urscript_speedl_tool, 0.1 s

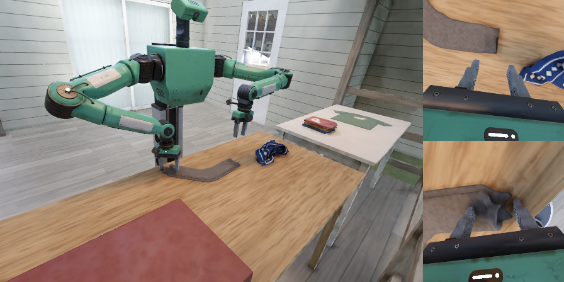R -163 576 846, 9 100 -1, -99 9 14, 67. L 171 418 958, -6 100 -5, 74 7 67, 49. Base. Camera 1391, 3 44 90, 100 -7 0

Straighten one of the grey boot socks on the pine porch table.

speedl(in_tool([-0.004, -0.002, 0.003, 0.02, 0.01, 0.04]), a=5) # right
rq_move(99) # right
speedl(in_tool([0.000, 0.000, 0.000, 0.00, 0.00, 0.00]), a=5) # left
rq_move(141) # left
set_base([0.000, 0.000, 0.00])
